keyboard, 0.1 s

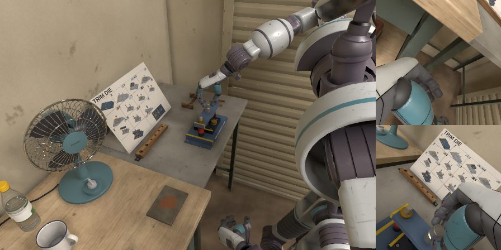R 72 667 1012, -4 100 0, -99 -4 12, 18, tips 20 39 152, 33 77 154, 9 77 154. L 166 917 547, 47 39 79, 84 -49 -25, 40, tips 21 -27 153, 30 -88 155, 6 -88 154. Base. Camera 1695, -2 62 78, 100 4 0

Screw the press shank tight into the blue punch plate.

R> e2 x15
